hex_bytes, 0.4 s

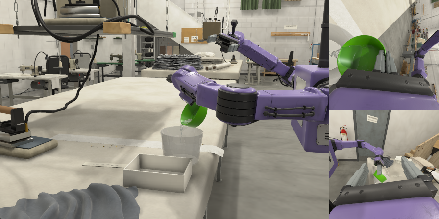R 238 1 1446, -51 7 -86, -81 -37 45, 94. L 134 216 1278, 30 47 83, 62 -76 20, 8. Camera 461, 0 20 98, 100 0 0

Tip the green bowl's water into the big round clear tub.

8008008008008008000008E47797245F78565B6FEE
